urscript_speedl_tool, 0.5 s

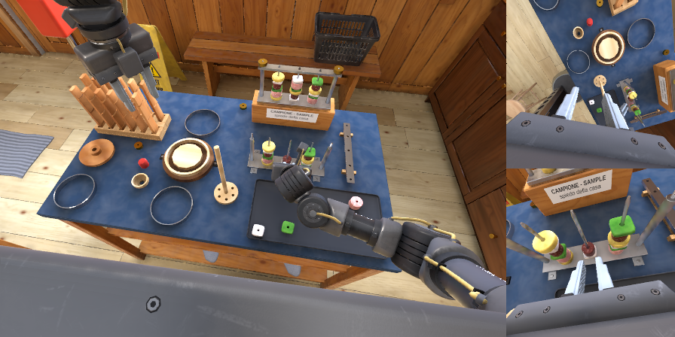R 120 670 428, 9 71 70, 99 0 -12, 20. L -227 335 379, 0 100 0, 71 0 70, 44. Base. Head 7 58. Camera 756, 0 85 53, 100 0 0

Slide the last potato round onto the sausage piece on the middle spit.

speedl(in_tool([-0.142, 0.117, -0.104, 0.28, 0.01, -0.28]), a=5) # right
rq_move(132) # right
speedl(in_tool([0.000, 0.000, 0.000, 0.00, 0.00, 0.00]), a=5) # left
rq_move(152) # left
set_base([0.000, 0.000, 0.000])
set_head([0.00, 0.00])
